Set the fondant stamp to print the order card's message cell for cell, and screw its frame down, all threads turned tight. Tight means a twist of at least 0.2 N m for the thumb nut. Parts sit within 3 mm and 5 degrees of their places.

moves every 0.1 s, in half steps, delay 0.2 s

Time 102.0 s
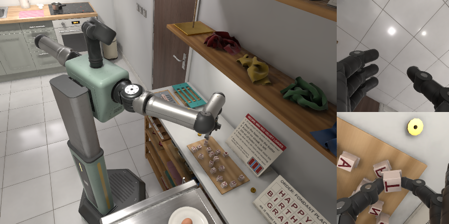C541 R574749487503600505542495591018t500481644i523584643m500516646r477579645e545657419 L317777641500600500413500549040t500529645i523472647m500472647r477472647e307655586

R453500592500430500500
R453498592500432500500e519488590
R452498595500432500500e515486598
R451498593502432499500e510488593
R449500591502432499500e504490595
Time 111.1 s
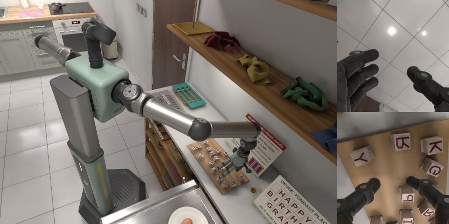C541 R603751420494600498407494464036t500473645i523601631m500526646r477603629e538659408 L317777641500600500413500549040t500529645i523472647m500472647r477472647e307655586

R498514463
R499510484
hold
hold
hold
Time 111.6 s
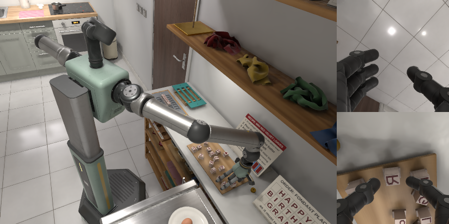C541 R603754409494600498407494465036t500473645i523601631m500526646r477603629e537660406 L317777641500600500413500549040t500529645i523472647m500472647r477472647e307655586

R498498499
hold
R496500501
hold
R496498501
hold
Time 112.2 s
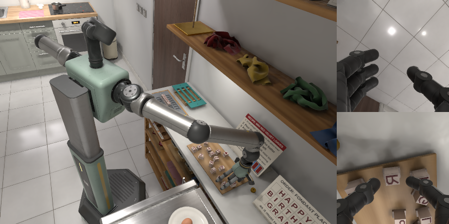C541 R602754409494600498407494465036t500473645i523601631m500526646r477603629e537660406 L317777641500600500413500549040t500529645i523472647m500472647r477472647e307655586

hold
R499510498500498500500t500502500i500501498m500499500
R499520498500494500500t500503499m500497499
R499522498t500507498i500499500m500490498r500497503
R498520501t500502500i500503497m500498500r500499500
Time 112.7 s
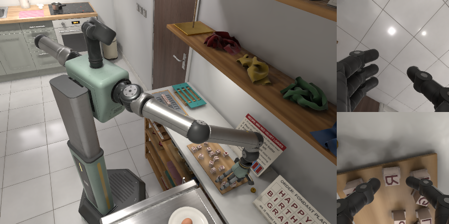C541 R602755409494600497407493464035t500473645i523600631m500526646r477603629e537660406 L317777641500600500413500549040t500529645i523472647m500472647r477472647e307655586

R498514501t500504500m500497501
R499506498t500503501m500498502r500501499
R499500498t500504501m500497501
Rt500502500m500498500
Rt500508498i500503497m500488496r500502499
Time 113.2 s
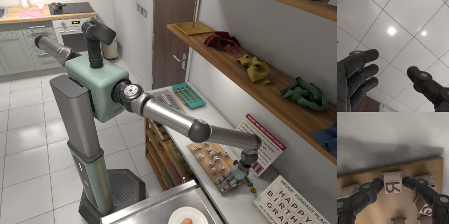C541 R602760409494600497407493463024t500479645i523598633m500520647r477599632e538661408 L317777641500600500413500549040t500529645i523472647m500472647r477472647e307655586

Rt500515494i500501500m500476490r500498502
R498490499t500520492i500497503m500471486r500494505
R498478499t500517492i500495504m500475488r500494505
R498468499t500516494i500494505m500477490r500494505
R499462502t500514494i500493505m500479491r500494505
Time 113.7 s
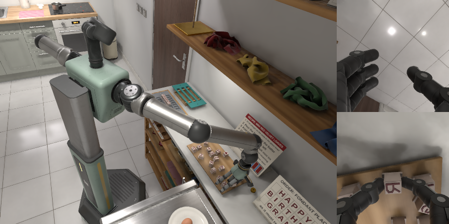C541 R602758409494600497407494463018t500481645i523597634m500517646r477598633e538661407 L317777641500600500413500549040t500529645i523472647m500472647r477472647e307655586

R498464521t500513495m500480492r500494504
R499468546m500481492r500495503
R498480575500498500500t500512496i500497502m500481493r500496502
R499490598i500497502m500482493r500495503
R491496607i500497502r500494504
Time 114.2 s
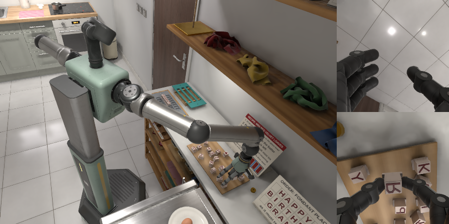C541 R602750416494600498407494463018t500481644i523590640m500517646r477589640e537660406 L317777641500600500413500549040t500529645i523472647m500472647r477472647e307655586

R481498607500498500500t500511496m500483493r500494503
R469498602r500496502
R462498602m500484494r500499500
R457498597t500510496r500498501
R451498599502498501500r500497501
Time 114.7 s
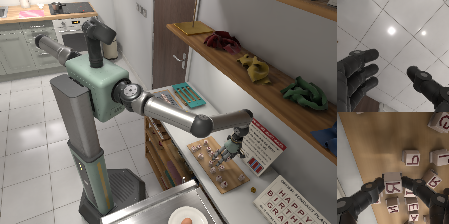C541 R597749445495600497408494461018t500481645i523586642m500517646r477582644e540658411 L317777641500600500413500549040t500529645i523472647m500472647r477472647e307655586

R448498596
R446500594500498500500
R447498592500498500500t500511496r500498501
R445498592
R448498594
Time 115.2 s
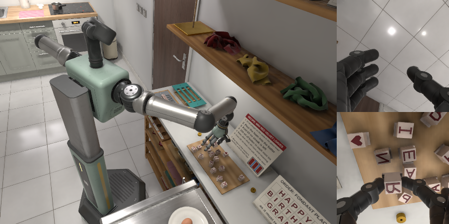C541 R583749471495600496409494460018t500481645i523586642m500517646r477579645e544656418 L317777641500600500413500549040t500529645i523472647m500472647r477472647e307655586

R448500594502498501500
R450498595e519490567
R449498598501498502500e520482579
R452498595500498500500e516476587
R450500595e512482586
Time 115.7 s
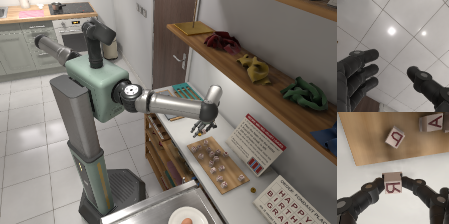C541 R569749497495600496409494459018t500481645i523586642m500517646r477577645e549654433 L317777641500600500413500549040t500529645i523472647m500472647r477472647e307655586

R450498595e508490585
R448498594501498502500
R448498594
R445500591e493490591
R438500590502498499500e486482596
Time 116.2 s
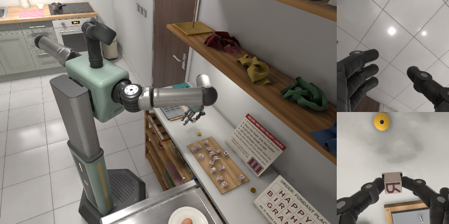C541 R555749524495600496410493457018t500481645i523586642m500517646r477577645e552650456 L317777642500600500413500549040t500529645i523472647m500472647r477472647e307655585

R435496587e482488590
R434496581e478498585
R431498580501498502500
R427500579
R426500577
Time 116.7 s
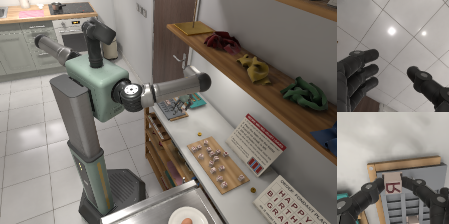C541 R538749548495600496410494457018t500481645i523586642m500517646r477577645e548648480 L317777642500600500413500549040t500529645i523472647m500472647r477472647e307655585

R432500569
R438502561502498499500
R456506544
R472512525
R488508508500500500500
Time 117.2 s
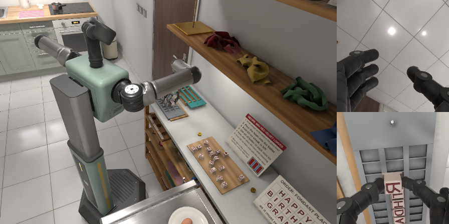C541 R520750568495600496411494455018t500481645i523586642m500517646r477577645e539650501 L317777642500600500413500549040t500529645i523472647m500472647r477472647e307655585

hold
hold
hold
R501498498
hold
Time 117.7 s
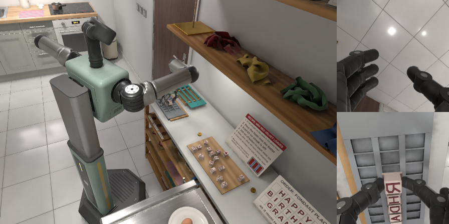C541 R517751570495600496411494455018t500481645i523586642m500517646r477577645e536652506 L317777642500600500413500549040t500529645i523472647m500472647r477472647e307655585

R501502496503498503500
R504508493507496510500
R506516492510496514500
R506520492511498516500
R503520495508500514500
R501516498
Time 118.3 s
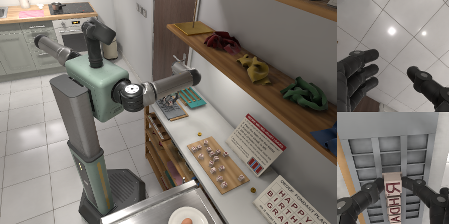C541 R518754569488599501413490453018t500481645i523586642m500517646r477577645e539654502 L317777641500600500413500549040t500529645i523472647m500472647r477472647e307655585

R501512498502500501500
R503504497
R505502495499500498500
R501502498496500493500
R498506499492500488500t500505498m500491497
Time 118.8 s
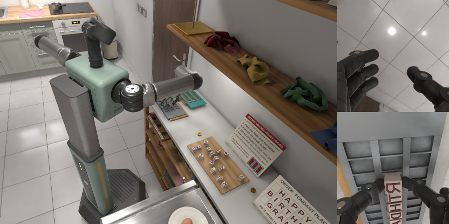C541 R519757569483599504413487452018t500481644i523586642m500517646r477577645e541657498 L317777642500600500413500549040t500529645i523472647m500472647r477472647e307655585

R494510502489500482500t500499500m500499500
R494508502491500484500m500499500e472492541
R498500499495500491500t500499500m500500499e486492523
R499496496t500499500m500500499
R501496496t500498500m500501500
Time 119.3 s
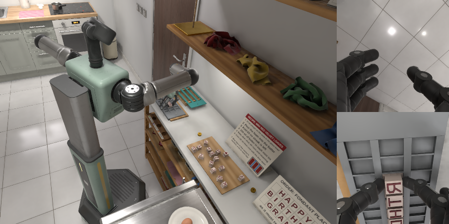C541 R518759570495600497412494453021t500480644i523586642m500519647r477577645e537656505 L317777642500600500413500549040t500529645i523472647m500472647r477472647e307655585

R499494496t500494500i500501499m500505500r500502499
Rt500494500i500508494m500506500r500513493
Rt500496500i500509494m500504500r500519489
Ri500511492r500519488
Ri500510492r500513491
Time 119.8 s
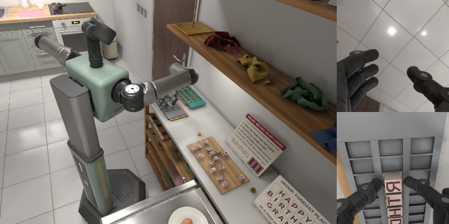C541 R518758570495600496412494453031t500475645i523590639m500524647r477584642e536655506 L317777642500600500413500549040t500529645i523472647m500472647r477472647e307655585

Ri500505495r500508494
Ri500506494
R503498495i500504496r500502498
Rr500502498
hold
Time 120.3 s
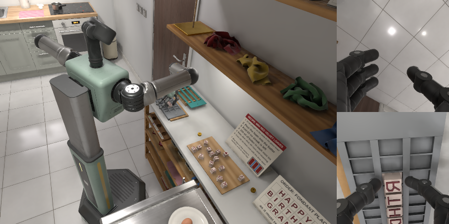C541 R518758570495600496412494453033t500474645i523597634m500525647r477601631e536655506 L317777641500600500413500549040t500529645i523472647m500472647r477472647e307655585

Rr500503497
hold
R501498498i500504497
R501492498r500504497
R501484496
R499474496i500504496r500503498
R500470494t500498500m500501500
R510472478i500504497
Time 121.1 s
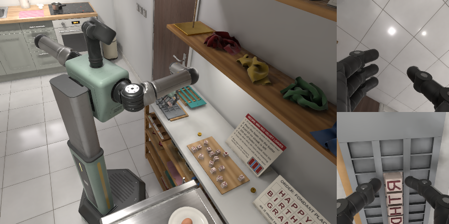C541 R518757569495600496412494453033t500474645i523599632m500525647r477602630e537654505 L317777642500600500413500549040t500529645i523472647m500472647r477472647e307655585

R523482458500502500500
R537490433
R548494414500502500500i500501499e540490422
R554498404500504500500e538492414
R554500404e533494412
